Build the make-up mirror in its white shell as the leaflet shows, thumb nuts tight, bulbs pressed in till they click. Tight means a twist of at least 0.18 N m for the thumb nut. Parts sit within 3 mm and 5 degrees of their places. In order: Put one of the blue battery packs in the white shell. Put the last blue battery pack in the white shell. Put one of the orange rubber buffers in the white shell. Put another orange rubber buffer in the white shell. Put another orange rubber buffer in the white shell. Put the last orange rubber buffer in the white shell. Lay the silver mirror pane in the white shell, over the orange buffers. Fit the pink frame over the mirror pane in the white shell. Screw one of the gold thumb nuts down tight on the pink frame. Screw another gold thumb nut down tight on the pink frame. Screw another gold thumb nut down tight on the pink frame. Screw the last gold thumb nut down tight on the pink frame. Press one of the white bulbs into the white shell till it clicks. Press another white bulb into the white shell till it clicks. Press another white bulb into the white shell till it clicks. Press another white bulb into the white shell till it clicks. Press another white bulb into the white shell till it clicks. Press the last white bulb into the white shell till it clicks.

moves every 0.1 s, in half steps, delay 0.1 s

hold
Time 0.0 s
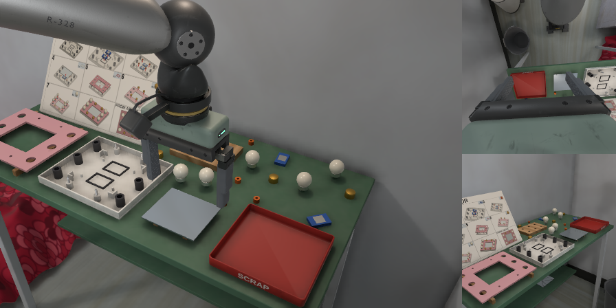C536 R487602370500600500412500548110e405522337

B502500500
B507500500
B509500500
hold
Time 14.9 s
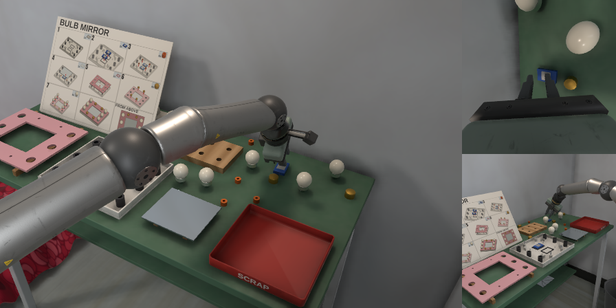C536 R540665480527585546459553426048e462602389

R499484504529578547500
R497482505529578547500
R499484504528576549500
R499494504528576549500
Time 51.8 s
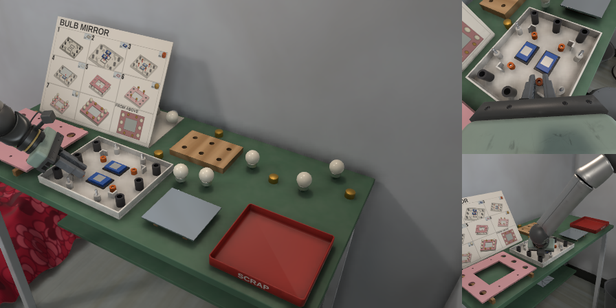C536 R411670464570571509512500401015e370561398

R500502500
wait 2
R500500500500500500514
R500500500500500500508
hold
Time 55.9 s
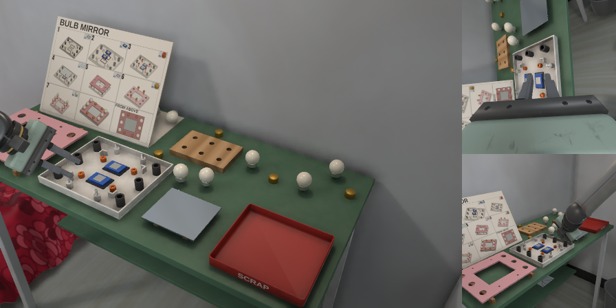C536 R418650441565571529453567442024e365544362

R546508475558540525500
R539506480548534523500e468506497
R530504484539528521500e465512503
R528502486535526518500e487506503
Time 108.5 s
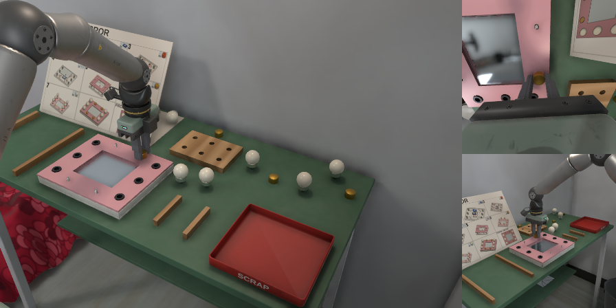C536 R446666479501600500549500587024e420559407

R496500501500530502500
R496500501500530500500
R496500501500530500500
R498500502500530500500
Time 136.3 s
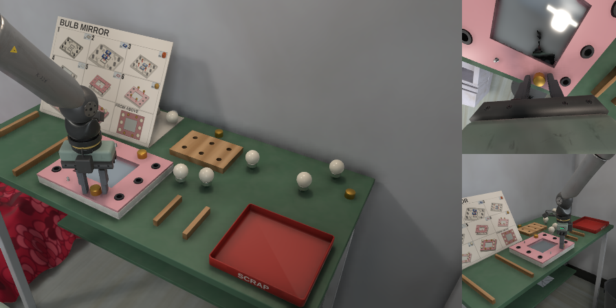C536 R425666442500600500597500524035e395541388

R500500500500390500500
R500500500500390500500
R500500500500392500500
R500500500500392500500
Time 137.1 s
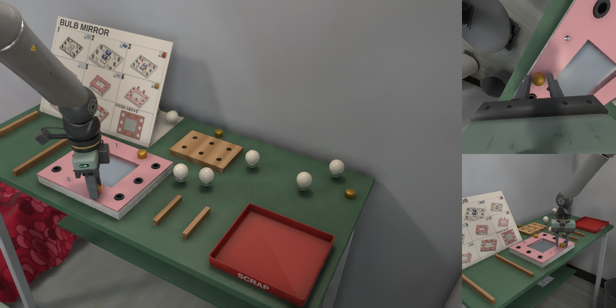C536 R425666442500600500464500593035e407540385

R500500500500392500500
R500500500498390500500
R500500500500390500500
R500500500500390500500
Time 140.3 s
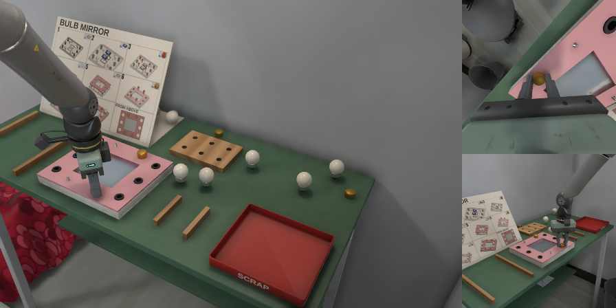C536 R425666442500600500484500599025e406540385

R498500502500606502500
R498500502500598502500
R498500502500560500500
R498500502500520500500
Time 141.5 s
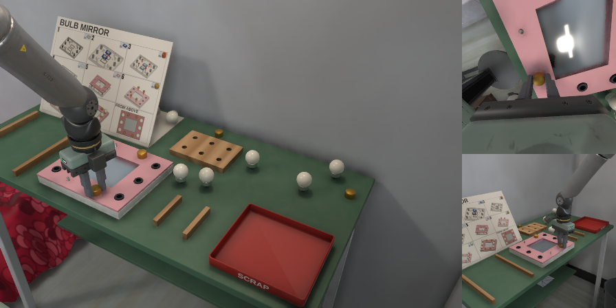C536 R425666442500600499572500570025e399540387

R500500500502522500500
R500500500502514500500
R500500500500512500500
R500500500498512500500
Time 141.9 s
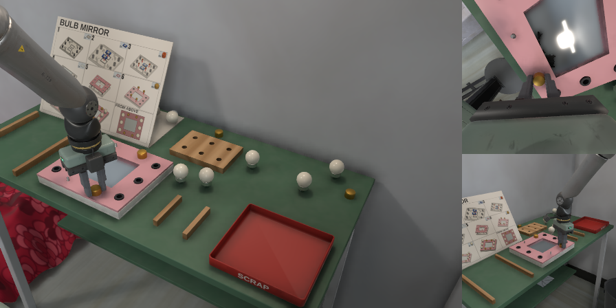C536 R425666442500600500580500560024e398540387

R500500500500510500500
R500500500500510500500
R500500500500512500500
R500500500500512500500
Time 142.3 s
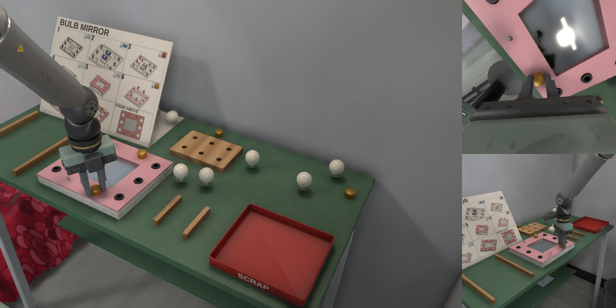C536 R425666442500600500585500553024e398541388

R500500500500510500500
R500500500500510500500
R500500500500512500500
R500500500500514500500
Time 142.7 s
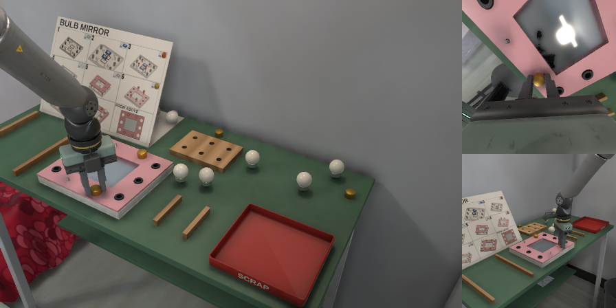C536 R425666442500600500589500546024e397541388

R500500498500520500500
R500500498500528500500
R500500500500496500500
hold
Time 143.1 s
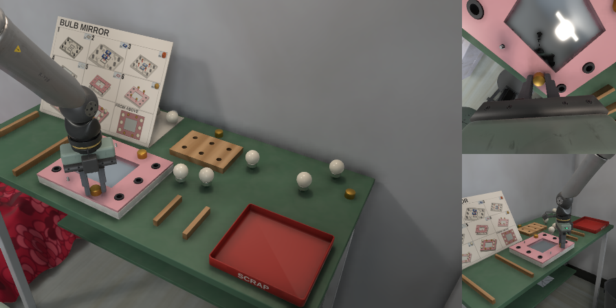C536 R425666442500600500592500539024e397541388

hold
hold
hold
R500500500500548500500
R500500500500598500500
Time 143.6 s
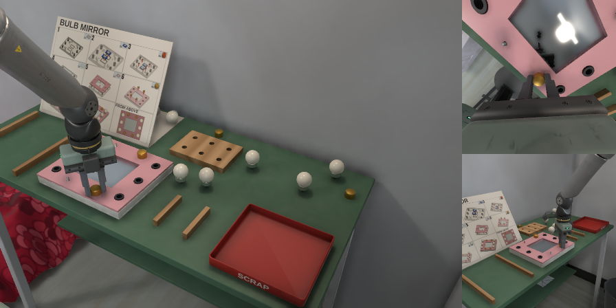C536 R425666442500600500596500528024e396541388

R500500500500616500500
R498500500500608500500e454512515
R498500500500566500500
R498500502500524500510
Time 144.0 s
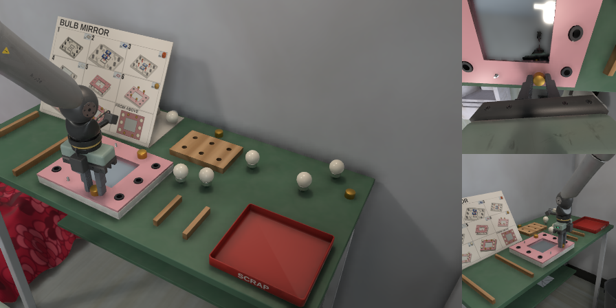C536 R425666442500600500590500457024e388543391

hold
R500500500
hold
hold
hold
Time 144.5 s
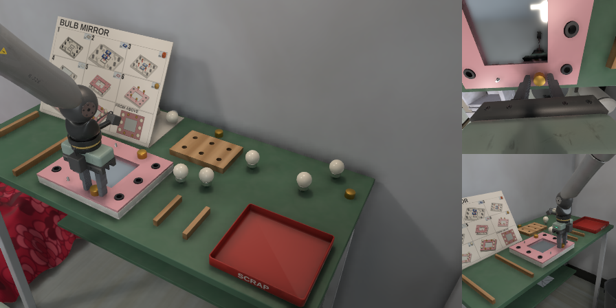C536 R425666442500600500589500455035e388543391

R500480500e486496491
R503462505500494500506e479492483
R525460528503468497500
R552470554504438491500
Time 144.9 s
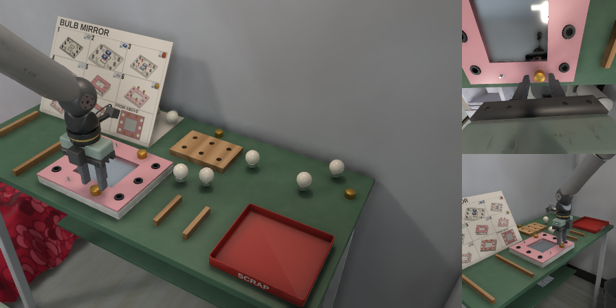C536 R427660445501600501594500465041e386542389

R572484575504416489500
R581498589505406487500
R590506595503402484500
R589508597504400480500
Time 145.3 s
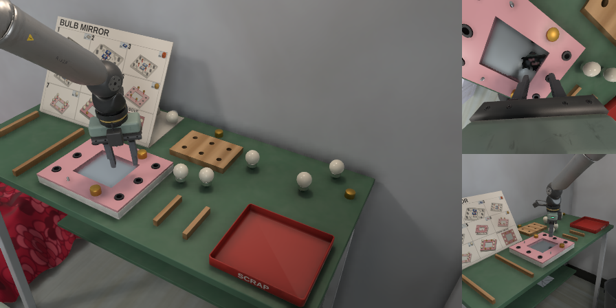C536 R444658464508599507594490534041e397548399

R589508597502400480500
R588506595499402477500
R589506597497402475500
R589506597496402472500
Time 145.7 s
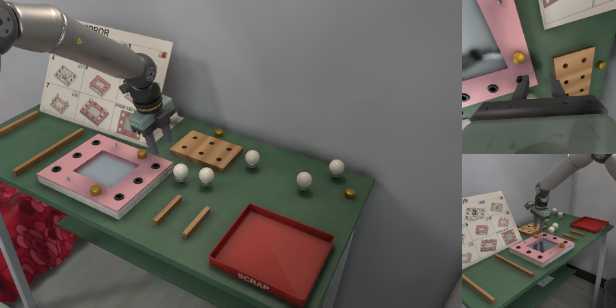C536 R464660485516597516541479589041e412559409

R589508597494404472500
R588508597492404470500
R589506597491406467500
R586506594489410467500
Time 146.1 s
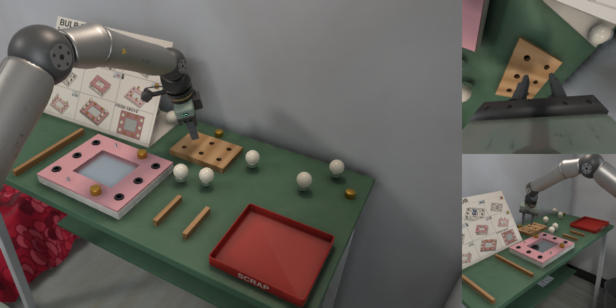C536 R484661507523594524466485593041e428577418

R572510581490422469500
R554512561491440476500
R529508535495466485500
hold
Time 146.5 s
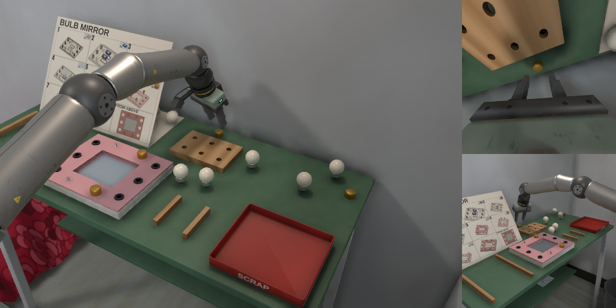C536 R496663520528592529427501569041e437598424

R500498502
hold
hold
hold
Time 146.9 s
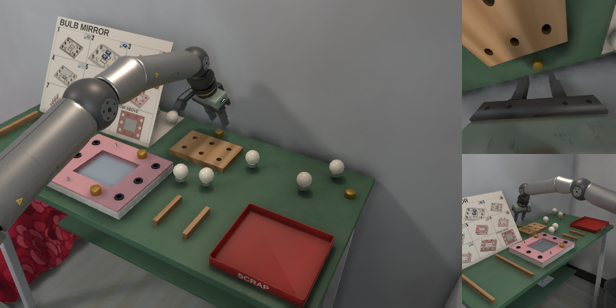C536 R496663520528591529427501569041e437598423

hold
R502524500
R504546501
R504548501
R502534500
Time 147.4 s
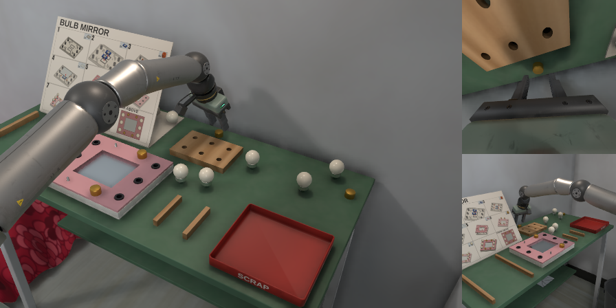C536 R496670520528591529427501569041e438602424

R500520500
hold
hold
R500498500500500500472
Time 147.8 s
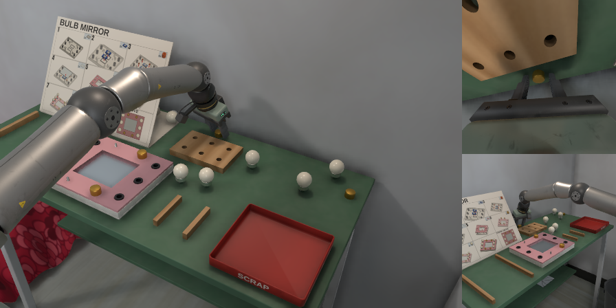C536 R496673520528591529427501569041e438603425

hold
hold
hold
hold
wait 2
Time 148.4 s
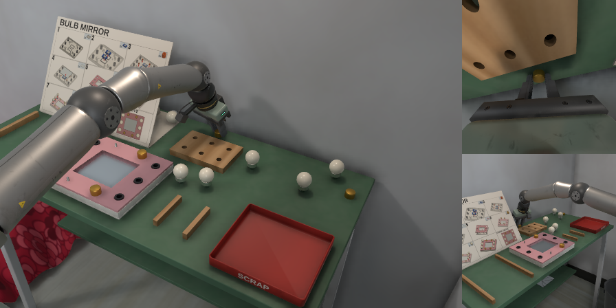C536 R496673520528591529427501569024e438603425

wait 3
R500492500
R497482497500496500500
R484462488493478503500
R467448474485456503500
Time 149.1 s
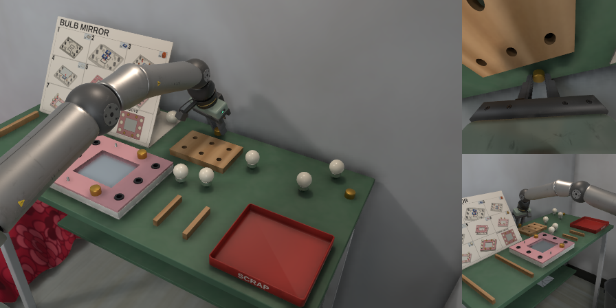C536 R495669519526592529422501563024e438598423

R443454453483440504500
R417470437482430506500
R404480434486426507500
R397488439488424508500
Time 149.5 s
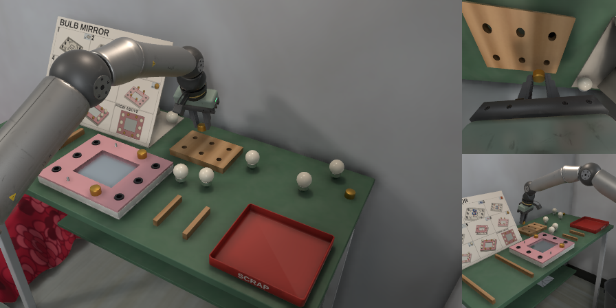C536 R478661507508596527401504516024e438576413

R392492450492424509500
R388492461496424509500
R384492469500422510500
R383492475506424511500
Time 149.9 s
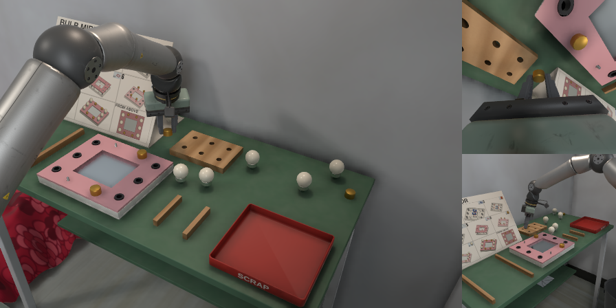C536 R453659497488597523409498458024e439566404

R384492477510426512500
R386494477512426513500
R404508481514434511500
R427522486512448509500
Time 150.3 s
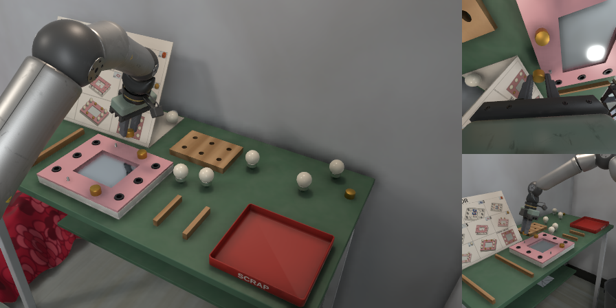C536 R429658492468593519446499416024e442564400

R461516492507472506500
R488506497503492503500
hold
hold
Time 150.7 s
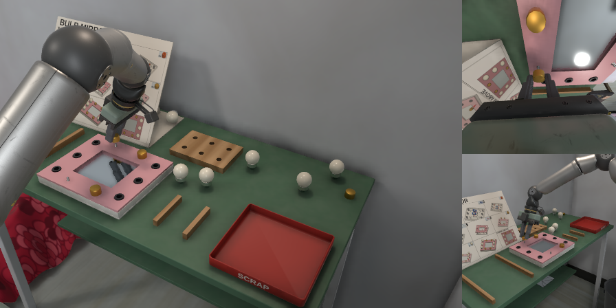C536 R424660491464591518457500410024e444565400

hold
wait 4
R500510500
R500518500
R500520500
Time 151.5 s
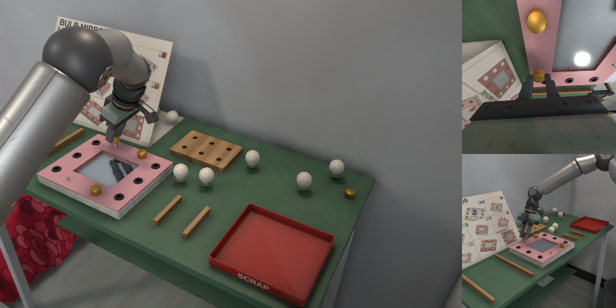C536 R424662491464591518456500410024e445567400

R500516500
R500510500
hold
hold
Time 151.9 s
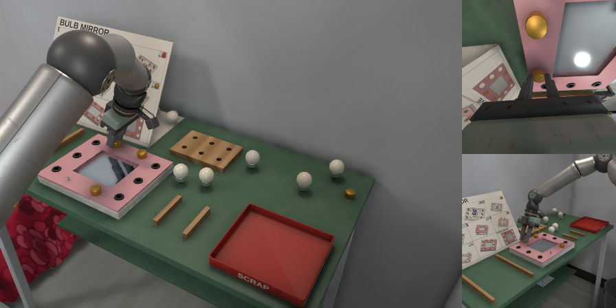C536 R424665491464591518456500410024e445567401

R500502502500500500516
hold
hold
hold
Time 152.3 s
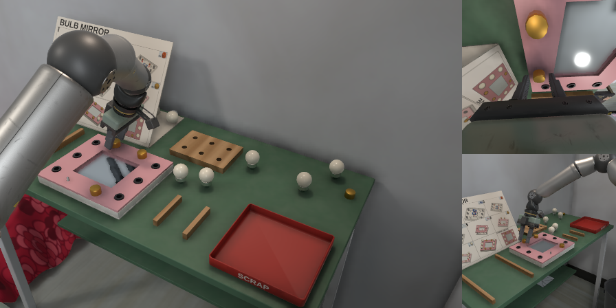C536 R424665491464591518456500410040e445568401

R500500498500490492500
R502502498499474477500
R502502498496454462500
R505504497491434449500
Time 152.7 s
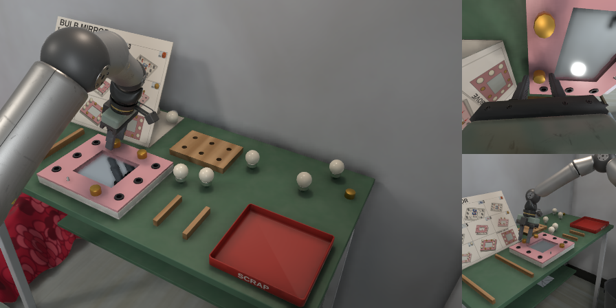C536 R425665491476597511476505403040e440567404

R505502497492420451500
R502502498495408466500
R504502499498402483500
R502502500497398493500
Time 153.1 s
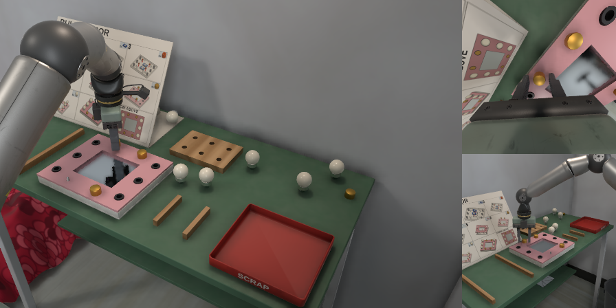C536 R425666490499600500544501410040e433568409

R502502500498398498500
R500502500500398500500
R500500500500410502500
R500502500500430502500
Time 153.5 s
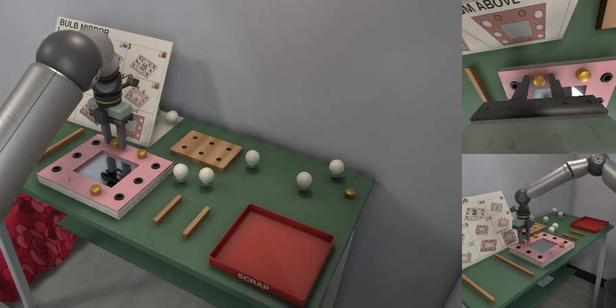C536 R426666490500600499594500465040e439571409

R498502500502456500472
R500500500502482500500
hold
hold
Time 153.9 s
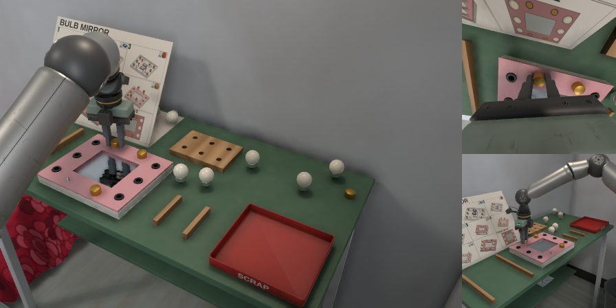C536 R426666490500600500599500485025e441572408

R500500500500528500500
R500500500500576500500
R500500500500606500500
R500500502500614500500
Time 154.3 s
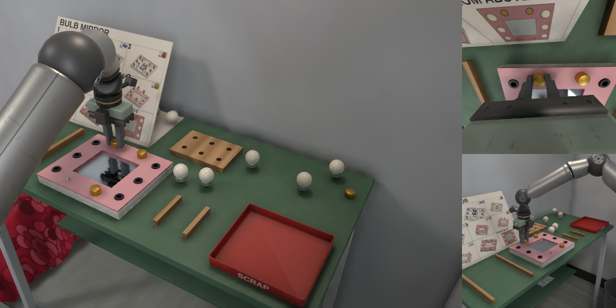C536 R426666490500600500580500440025e437570409

R500500502500616500500
R500500502500616500500
R500500502500616500500
R500500502500616500500
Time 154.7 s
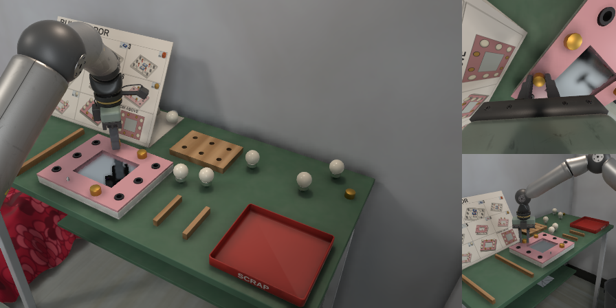C536 R426666490500600500503500400025e429566410

R498500502500616500500
R498500502500616500500
R500500502500614500500
R500500502500614500500
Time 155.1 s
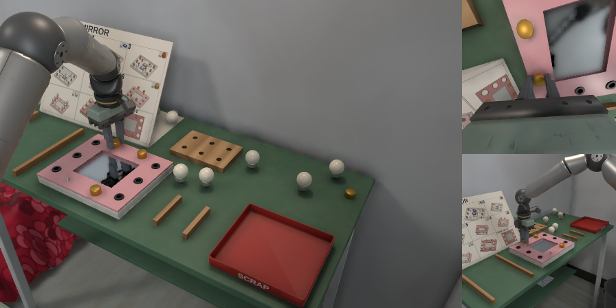C536 R426666490500600500424500435025e422564411

R500500502500616500500
R500500502500616500500
R500500502500616500500
R500500502500616500500
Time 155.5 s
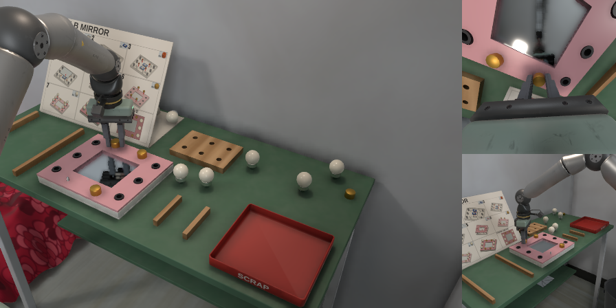C536 R426666490500600500402500519025e414563413

R500500502500616500500
R500498502500614500500
R500498502500614500500
R500498502500616500500
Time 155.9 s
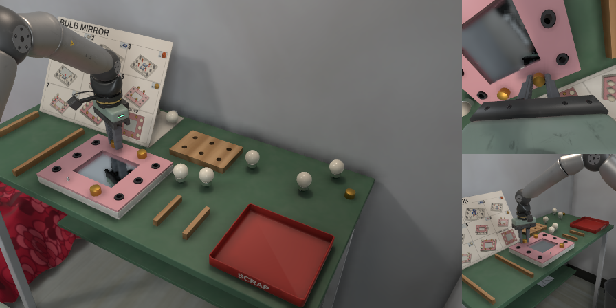C536 R426666490500600500453500588025e407563414

R500498502500616500500
R500498502500616500500
R500498502500616498500
R500498502500614498500
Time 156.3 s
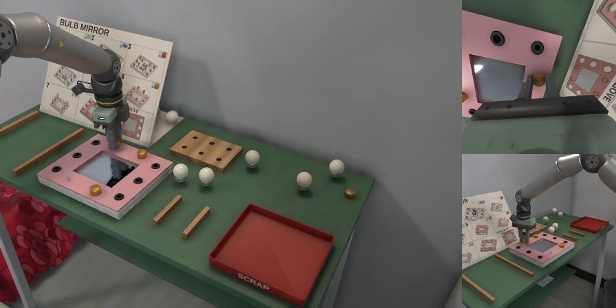C536 R426667490500600500540500592025e399564416

R500498502500616500500
R500498502500616500500
R500498502500588500514
R500498502500540500510
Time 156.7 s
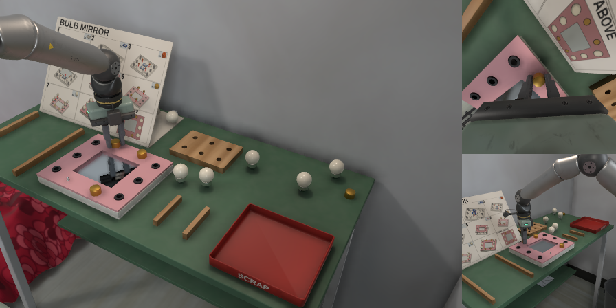C536 R426667490500600500594500534025e392567417

hold
hold
hold
hold
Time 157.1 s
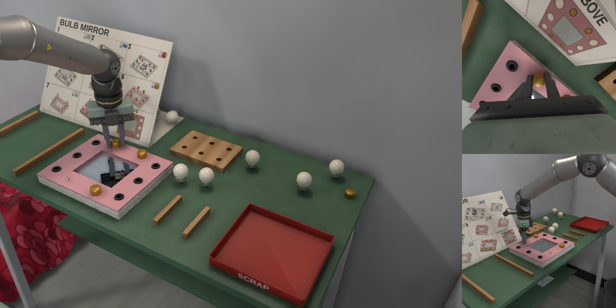C536 R426666491500600500595500530035e392567417

R500500498500500500500
hold
hold
hold
R498500500500450500500
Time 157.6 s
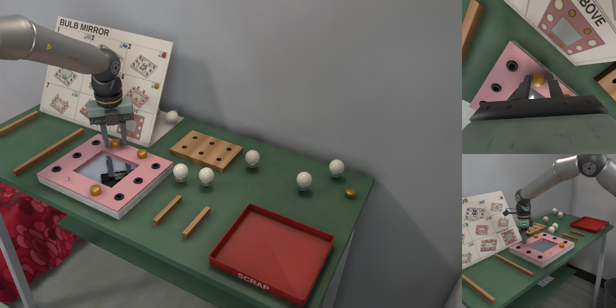C536 R426666490500600500596500530035e392567417

R498500500500400500500
R502500500500386500500
R502502500500388500500
R500500500500386500500
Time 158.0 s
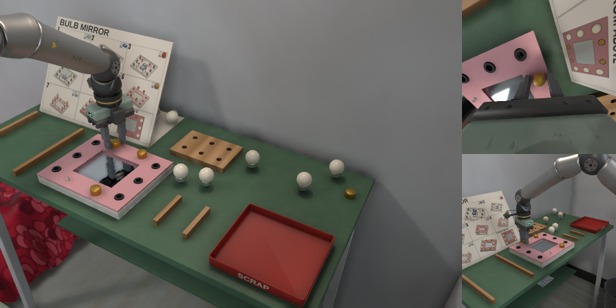C536 R426666490500600500553500585035e399564416

R500498500500386500500
R500500500500386500500
R500500500500386500500
R500500500500386500500
